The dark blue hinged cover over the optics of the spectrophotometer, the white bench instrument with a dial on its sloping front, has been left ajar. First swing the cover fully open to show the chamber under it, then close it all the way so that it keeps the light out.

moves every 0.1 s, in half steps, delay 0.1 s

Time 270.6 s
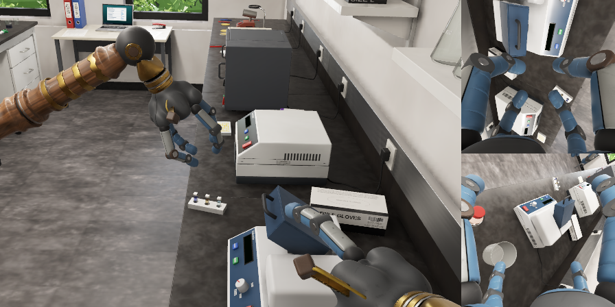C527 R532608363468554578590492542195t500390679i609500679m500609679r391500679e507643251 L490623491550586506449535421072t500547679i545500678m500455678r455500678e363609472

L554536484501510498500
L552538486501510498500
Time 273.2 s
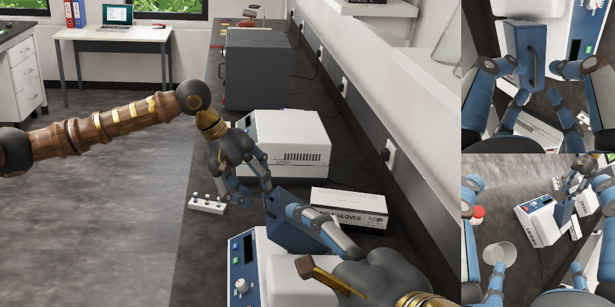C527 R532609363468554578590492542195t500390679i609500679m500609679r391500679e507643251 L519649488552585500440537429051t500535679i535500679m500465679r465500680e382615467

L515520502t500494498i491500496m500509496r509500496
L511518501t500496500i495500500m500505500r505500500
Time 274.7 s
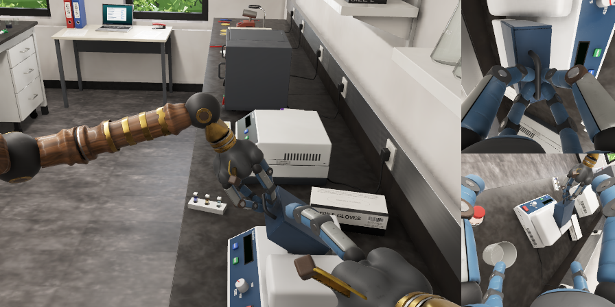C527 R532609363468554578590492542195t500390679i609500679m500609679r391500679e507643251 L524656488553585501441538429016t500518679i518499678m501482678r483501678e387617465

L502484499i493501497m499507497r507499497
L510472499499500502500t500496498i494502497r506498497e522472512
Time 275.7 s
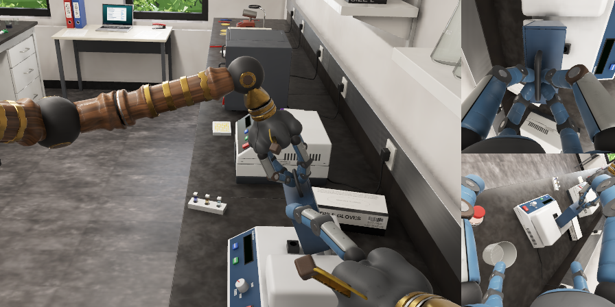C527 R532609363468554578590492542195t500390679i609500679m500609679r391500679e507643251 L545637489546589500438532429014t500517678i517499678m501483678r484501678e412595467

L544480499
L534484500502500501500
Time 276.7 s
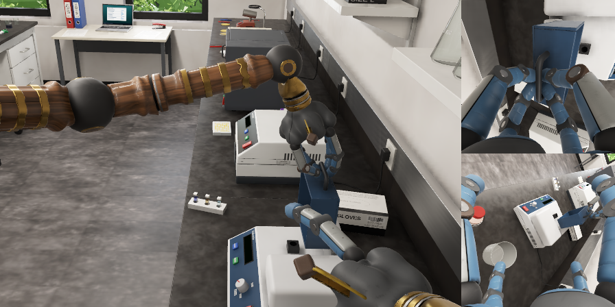C527 R532608363468554578590492542195t500390679i609500679m500609679r391500679e507643251 L559632489542591500437530429014t500518678i516501678m500485678r484501678e429583460

L496494499i496501498m499503498r505496497
L483496499e494500506
L468498499501500498500e474512516
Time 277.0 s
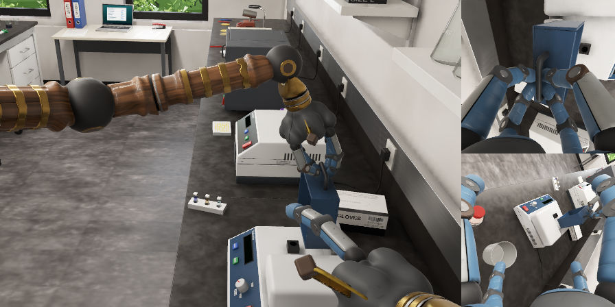C527 R532609363468554578590492542195t500390679i609500679m500609679r391500679e507643251 L559632489542591500437530429014t500518678i516501678m500485678r484501678e429583460

L448504499501500496500e451530525
L431512500498500494500e435542528
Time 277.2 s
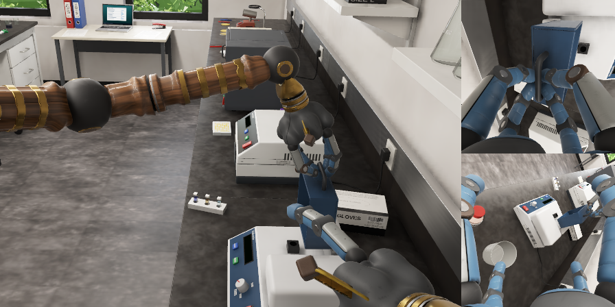C527 R533609362468554578590492542195t500390679i609500679m500609679r391500679e507643250 L556633489543590501437531429014t500517678i516500678m500484678r484500678e422587464

L418522500498500494500
L414532499500500494500
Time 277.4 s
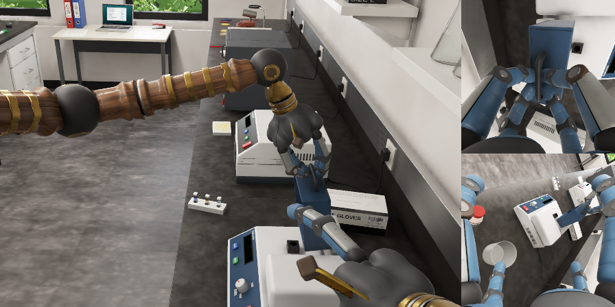C527 R533609363468554578590492542195t500390679i609500679m500609679r391500679e507643251 L551634489545589501438532429014t500517678i516500678m500484678r484500678e418590466

L418542500498500492500
L423548501498500492500
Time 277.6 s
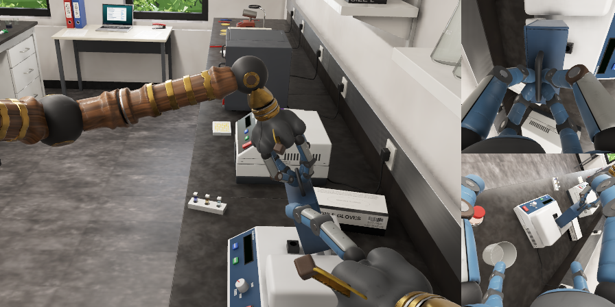C527 R532608363468554578590492542195t500390679i609500679m500609679r391500679e507643251 L542638489547588502439534429014t500517678i516500678m500484678r483500678e408597468

L429558499498502494500t500496498i497503498m497504498r506498497e429560494
L435566499500502494500e434558489
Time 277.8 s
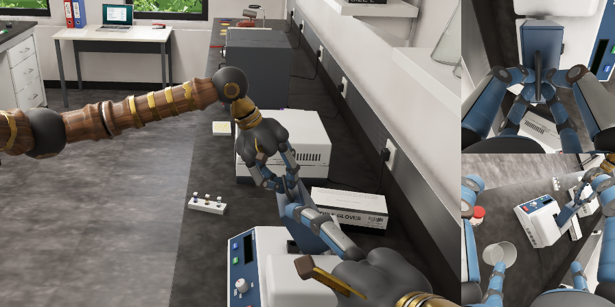C527 R532608363468554578590492542195t500390679i609500679m500609679r391500679e507643251 L535644489550587501440536428015t500517678i517500678m501484678r483500678e398605468

R496498499 L441574499499500490500e435566478
L448580499500500485500e436574467
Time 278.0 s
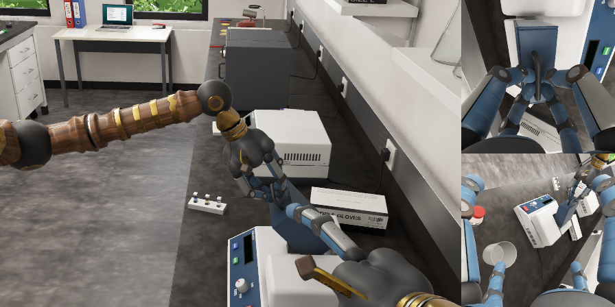C527 R532608363468554578590492542195t500390679i609500679m500609679r391500679e507643251 L528651488553585501441538429015t500517678i517499678m501483678r483500679e390612467

L456584501500500481500e438578456
L465586500499500477500e444578446
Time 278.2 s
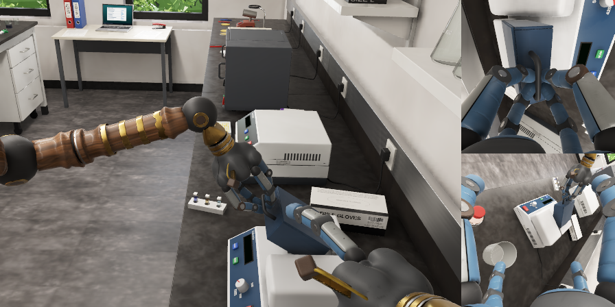C527 R532609362468554578590492542195t500390679i609500679m500609679r391500679e507643251 L523659488557582501443541429015t500517678i517499678m501483678r483500679e382620463

L475580499499500477500
L483570499500500481500
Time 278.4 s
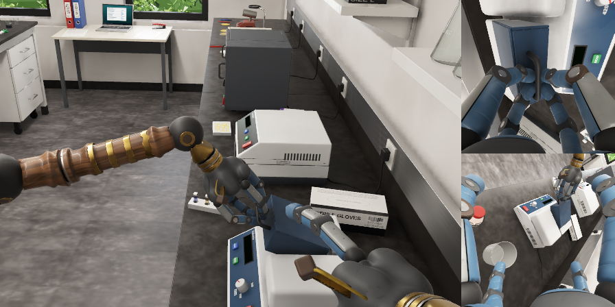C527 R532608362468554578590492542195t500390679i609500679m500609679r391500679e507643251 L520670488566575501448547429015t500517678i517499678m501483678r483500679e374633454

L489554499500500485500
L492542500499500490500
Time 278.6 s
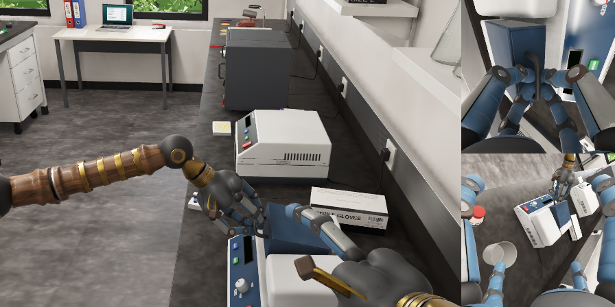C527 R532608362468554578590492542195t500390679i609500679m500609679r391500679e507643251 L519677488571571501451550429015t500517678i518499678m501483678r483500679e371637450

L494528500500500494500i495505498m495506497r506497496
L494518500
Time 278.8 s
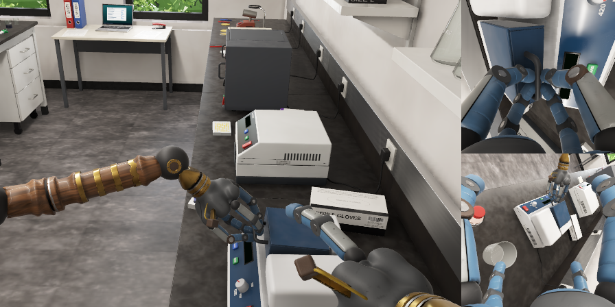C527 R532609362468554578590492542195t500390679i609500679m500609679r391500679e507643251 L519680488573568501453552429015t500517678i518499678m501483678r483500679e371639448

L494512500
L494508500500500500500
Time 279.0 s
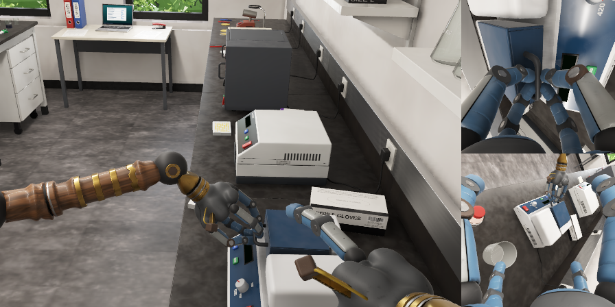C527 R532609362468554578590492542195t500390679i609500679m500609679r391500679e507643251 L519681488574567501453552429015t500517678i518499678m501483678r483500678e371640447

L494506500499500498500
L494508500
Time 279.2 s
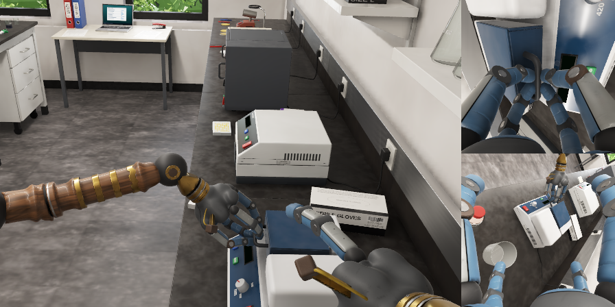C527 R532609362468554578590492542195t500390679i609500679m500609679r391500679e507643251 L519682488574567501453553429015t500517678i518499678m501483678r483500678e371640447

L494508500
L494506500
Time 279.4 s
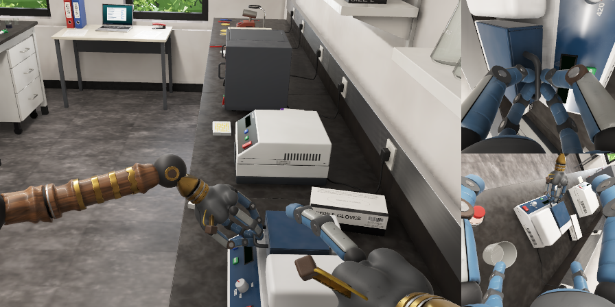C527 R532609362468554578590492542195t500390679i609500679m500609679r391500679e507643251 L519682488575566501454553429015t500517678i518499678m501483678r483500678e370640446

L494506500
L494508500
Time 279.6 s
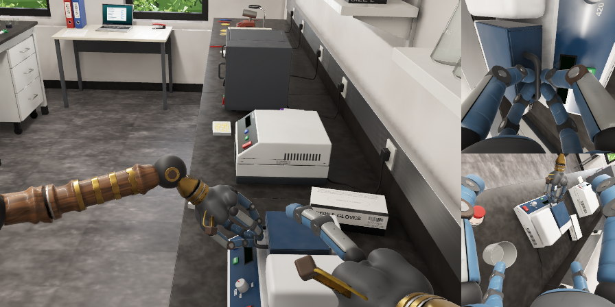C527 R532609362468554578590492542195t500390679i609500679m500609679r391500679e507643251 L519683488575566501454553429015t500517678i518499678m501483678r483500678e370641446

Lt501496498i494505497r505496497
L494510500
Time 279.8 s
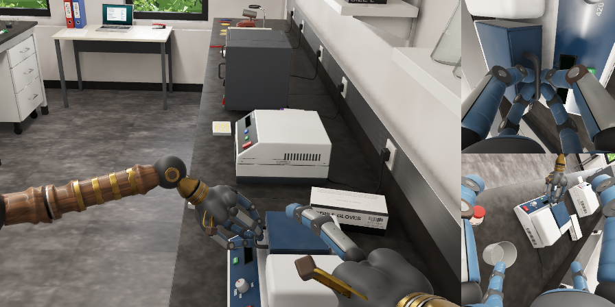C527 R532608362468554578590492542195t500390679i609500679m500609679r391500679e507643251 L520683488575566501454553429015t500517678i518499678m501483678r484500678e370641446

L494512500
L494512500
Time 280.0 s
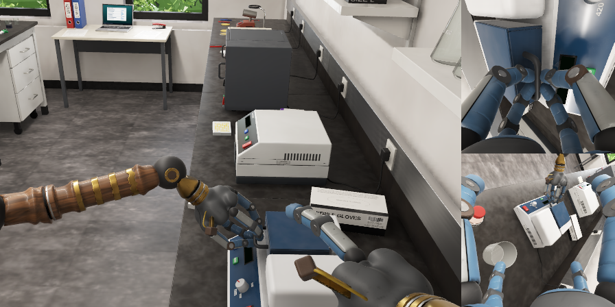C527 R532608362468554578590492542195t500390679i609500679m500609679r391500679e507643251 L520683488575566501454553429015t500516678i518498678m502482678r484500678e371641446

Lt501497498
L494512500t501497498i494506497
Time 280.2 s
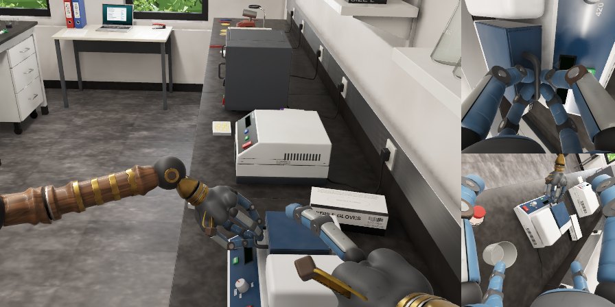C527 R532609362468554578590492542195t500390679i609500679m500609679r391500679e507643251 L519683488575566501454553429014t500516677i518498678m502482678r484499677e371641446

Lt501498498
Lt501498499r504497498
L494512500i495504498m496505498r503498499
L492512500t500499500i498502499m498502499r501499499
L490512501t500501500i501500500m500499500r499500500
L490512501t500502500m499499500r498500500
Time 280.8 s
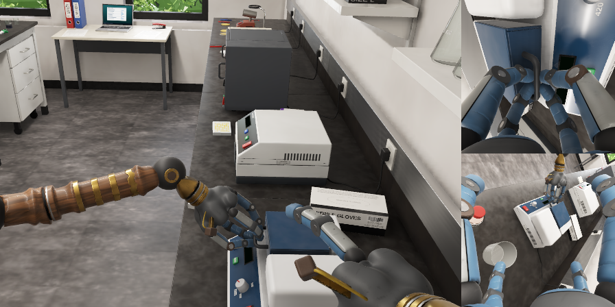C527 R532609362468554578590492542195t500390679i609500679m500609679r391500679e507643251 L519683488575566501454553429015t500515677i519497679m503481679r484499677e370641446

L489510499t500503500i500502499m498499499r497500500
Lt500503500i500502499m497499499r497500500
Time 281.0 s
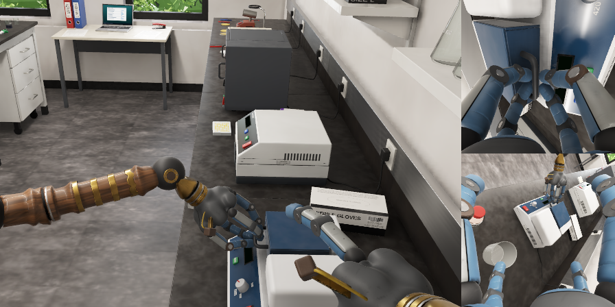C527 R532609362468554578590492542195t500390679i609500679m500609679r391500679e507643251 L519684488575566501454553429018t500516677i522495679m505479679r484499677e370641446

L489506499t500506501i503504499m495496499r493500501
L487502500t500512501i510505499m495490499r488501501e496496507
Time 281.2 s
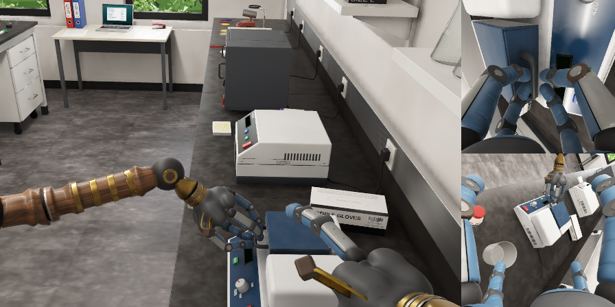C527 R532609362468554578590492542195t500390679i609500679m500609679r391500679e507643251 L518684488575566501454553429021t500518677i523494679m506477679r482499677e370641445

L483496499t500517501i517506498m494483498r483501501
L475484499499500504500t500519501i522507498m493478498r480501501
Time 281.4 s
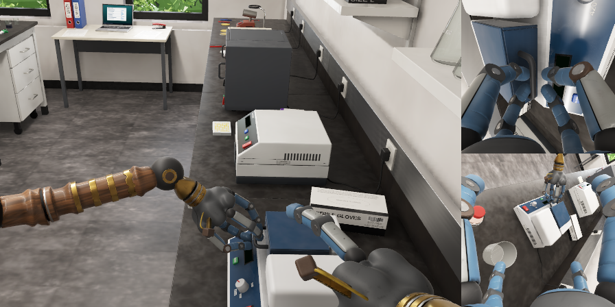C527 R532609362468554578590492542195t500390679i609500679m500609679r391500679e507643251 L518684488575566501454553429031t500523678i527495679m504473679r477499678e369641446

L468472497500500506500t500519501i524504499m496476499r480500501
L460456498500500513500t500518501i518501501m500482501r480500501
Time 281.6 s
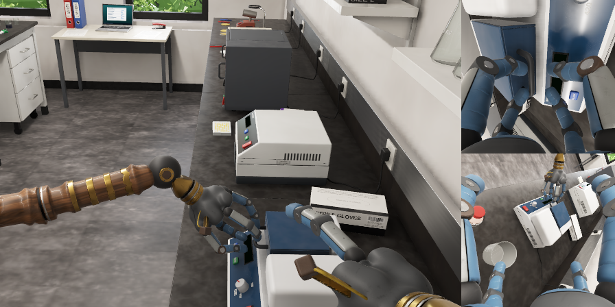C527 R532608363468554578590492542195t500390679i609500679m500609679r391500679e507643251 L515683489574567501454552429055t500536678i538500677m500462677r466500678e367641446

L454442500499502517500t500513500i509499501m502491501
L450428501500502521500m502497501e487456548
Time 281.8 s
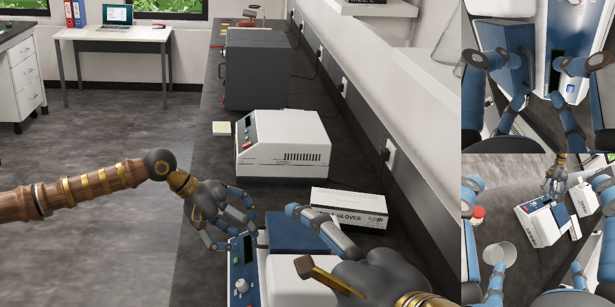C527 R532608363468554578590492542195t500390679i609500679m500609679r391500679e507643251 L511678488571570501452551428080t500548679i552502678m498448677r454500679e365641447

L448420499499500523500i500499501m501500501e490446555
L448416499499500523500e496442556
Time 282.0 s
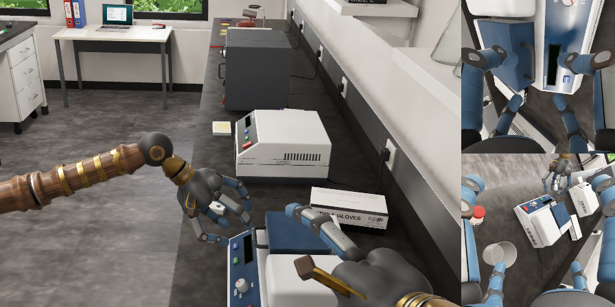C527 R532608362468554578590492542195t500390679i609500679m500609679r391500679e507643251 L506671488566575501448547429090t500554679i555501678m500445678r447500679e363637451

L449416499498502520500r499500500e499444551
L456422501498502515500
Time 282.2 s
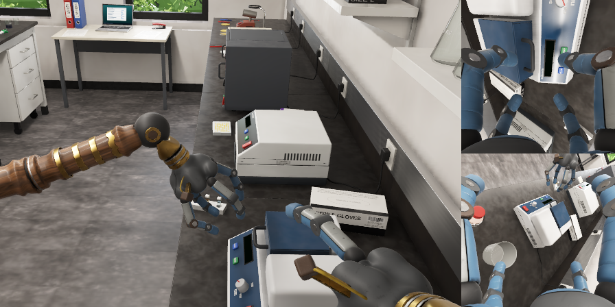C527 R532608363468554578590492542195t500390679i609500679m500609679r391500679e507643251 L500662488560580501445543428090t500555679i555500679m500445679r446500679e361632456

L465434500499502511500
L475450499
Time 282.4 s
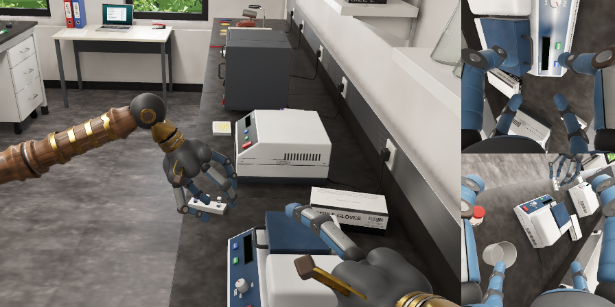C527 R532608363468554578590492542195t500390679i609500679m500609679r391500679e507643251 L495654488555583501442539428090t500555679i555500679m500445679r446500679e360627460

L481464500
L489480499
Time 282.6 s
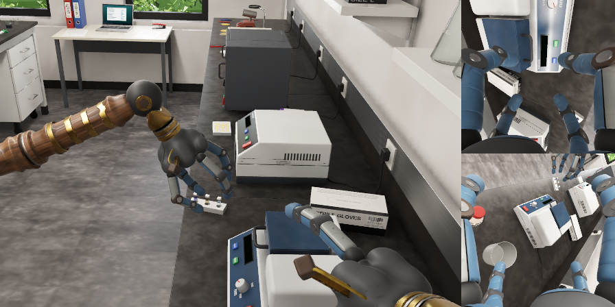C527 R532608363468554578590492542195t500390679i609500679m500609679r391500679e507643251 L492648488554584501441538429090t500555679i555500679m500445679r445500679e359624462

hold
hold
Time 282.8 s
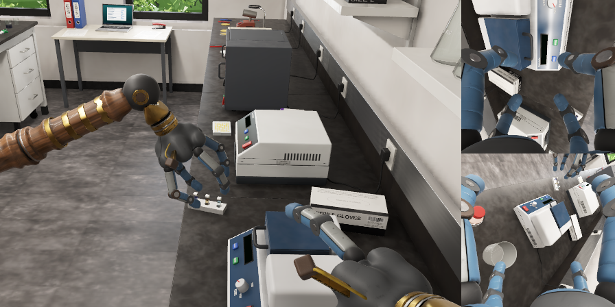C527 R532608363468554578590492542195t500390679i609500679m500609679r391500679e507643251 L491646488553585501441538429090t500555679i555500679m500445679r445500679e359623463

hold
hold
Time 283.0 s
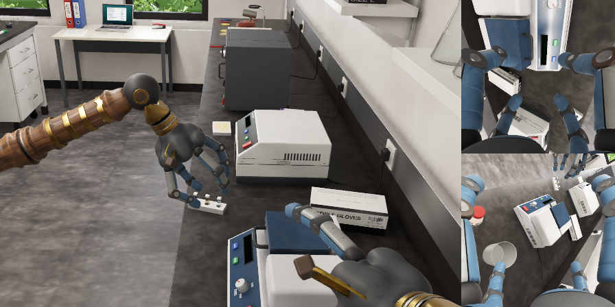C527 R532608363468554578590492542195t500390679i609500679m500609679r391500679e507643251 L491646488553585500441538429090t500555679i555500679m500445679r445500679e359623463

hold
hold
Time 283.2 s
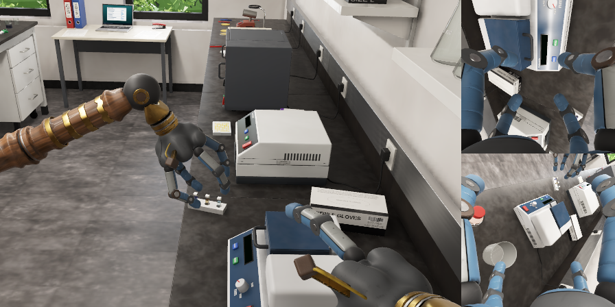C527 R532608363468554578590492542195t500390679i609500679m500609679r391500679e507643251 L491646488553585500441538429090t500555679i555500679m500445679r445500679e359623463

hold
hold
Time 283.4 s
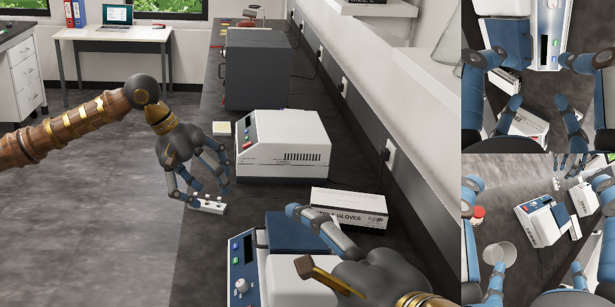C527 R532608363468554578590492542195t500390679i609500679m500609679r391500679e507643251 L491646488553585500441538429090t500555679i555500679m500445679r445500679e359623463

hold
hold
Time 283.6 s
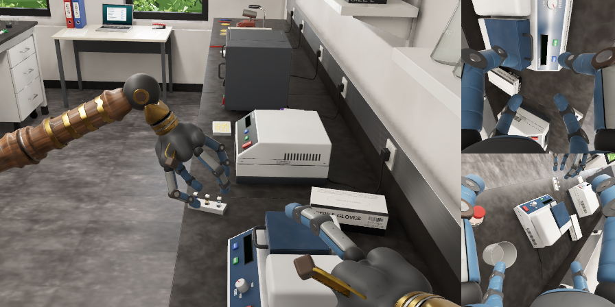C527 R532608363468554578590492542195t500390679i609500679m500609679r391500679e507643251 L491646488553585500441538429090t500555679i555500679m500445679r445500679e359623463

done
